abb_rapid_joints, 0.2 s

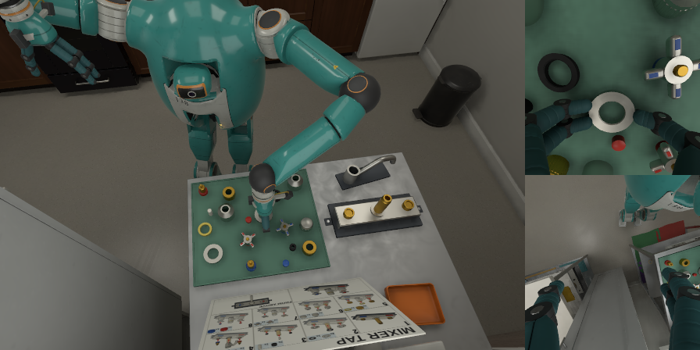R joints 120 86 -66 117 131 -110 -24, 289 -247 389, 0 0 -100, 0 100 0, 126, tips 0 -75 146, 12 74 147, -12 74 147. L joints 87 67 -95 104 -89 65 69, 439 253 11, 0 -1 -100, 97 25 0, 48, tips 0 33 130, 12 -32 131, -12 -32 131. Torso joints 486. Base. Camera 795 306 877, -50 -7 -86, -13 99 -1
T_ROB_R: MoveAbsJ [119.8,86.4,-65.7,116.8,131.4,-109.5,-23.9], vmax, fine, tool0;
T_ROB_R: g_MoveTo 126.1;
T_ROB_R: Set_thumb [0.0,-74.9,145.6];
T_ROB_R: Set_index [11.5,73.6,146.7];
T_ROB_R: Set_middle [-11.5,73.7,146.7];
T_ROB_L: MoveAbsJ [86.9,67.0,-95.1,104.5,-89.2,64.9,69.0], vmax, fine, tool0;
T_ROB_L: g_MoveTo 47.7;
T_ROB_L: Set_thumb [0.0,33.1,130.2];
T_ROB_L: Set_index [11.5,-31.7,130.9];
T_ROB_L: Set_middle [-11.5,-31.6,130.9];
Set_torso [486.1];
Set_base [0.0,0.0,0.0];

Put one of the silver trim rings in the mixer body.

T_ROB_R: MoveAbsJ [119.8,86.3,-65.7,116.8,131.3,-109.5,-23.9], vmax, fine, tool0;
T_ROB_L: MoveAbsJ [86.7,66.9,-95.1,104.3,-89.3,64.8,68.9], vmax, fine, tool0;
T_ROB_L: g_MoveTo 46.9;
T_ROB_L: Set_thumb [0.0,32.9,133.0];
T_ROB_L: Set_index [11.5,-30.3,131.5];
T_ROB_L: Set_middle [-11.5,-30.2,131.4];
Set_base [-0.2,0.0,0.0];
